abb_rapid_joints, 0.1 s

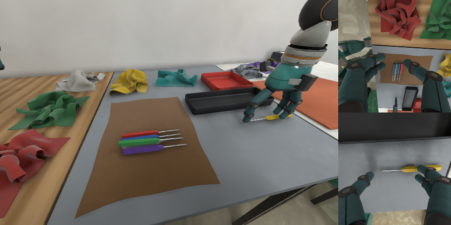R joints 52 77 -58 110 -103 77 -44, 401 -345 28, 1 -3 -100, -1 -100 3, 94, tips 0 -55 146, 12 57 146, -12 54 147. L joints 100 69 -79 123 -77 84 74, 369 172 209, -1 0 -100, 100 0 -1, 39, tips 0 29 145, 12 -28 146, -12 -28 146. Torso joints 480. Base. Head -12 38. Camera 192 -18 248, 77 -17 -61, -21 -98 0
T_ROB_R: MoveAbsJ [52.1,76.7,-58.1,110.0,-103.2,76.7,-43.8], vmax, fine, tool0;
T_ROB_R: g_MoveTo 93.5;
T_ROB_R: Set_thumb [0.0,-55.3,145.8];
T_ROB_R: Set_index [11.5,56.7,146.4];
T_ROB_R: Set_middle [-11.5,54.0,146.5];
T_ROB_L: MoveAbsJ [99.6,69.2,-78.8,122.5,-77.4,83.5,73.7], vmax, fine, tool0;
T_ROB_L: g_MoveTo 39.1;
T_ROB_L: Set_thumb [0.0,28.6,145.2];
T_ROB_L: Set_index [11.5,-27.6,146.3];
T_ROB_L: Set_middle [-11.5,-27.6,146.2];
Set_torso [480.4];
Set_base [0.0,0.0,0.0];
Set_head [-12.1,37.9];

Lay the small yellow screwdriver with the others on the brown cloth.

T_ROB_R: MoveAbsJ [50.0,78.5,-57.8,112.4,-102.4,74.8,-43.1], vmax, fine, tool0;
T_ROB_R: g_MoveTo 90.8;
T_ROB_R: Set_thumb [0.0,-55.5,145.8];
T_ROB_R: Set_index [11.5,50.4,147.7];
T_ROB_R: Set_middle [-11.5,54.3,146.5];
T_ROB_L: MoveAbsJ [99.8,69.1,-78.8,122.6,-77.3,83.6,73.9], vmax, fine, tool0;
T_ROB_L: g_MoveTo 39.5;
T_ROB_L: Set_thumb [0.0,28.8,145.2];
T_ROB_L: Set_index [11.5,-28.0,146.3];
T_ROB_L: Set_middle [-11.5,-28.0,146.3];
Set_base [0.0,0.2,0.0];
